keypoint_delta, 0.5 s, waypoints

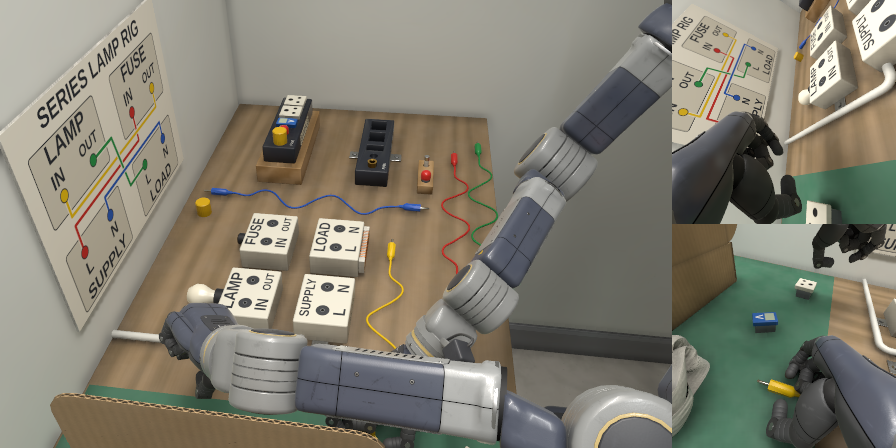R 37 698 409, -7 87 -49, -99 0 15, 15, tips 17 26 107, 17 68 108, 6 44 74, -10 40 66, -22 39 60. L -181 611 473, -47 88 9, 26 24 -93, 15, tips 17 -26 107, 17 -68 108, 6 -44 75, -10 -40 66, -21 -39 60. Base. Camera 698, -1 63 77, 100 1 0

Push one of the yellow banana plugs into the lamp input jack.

R500505501491500501508500498t500504500i501492500m500500500r500500499l500500500 L500500500501501496499499504t500500500i500500500m500500500r500500500l500500500 B500500500
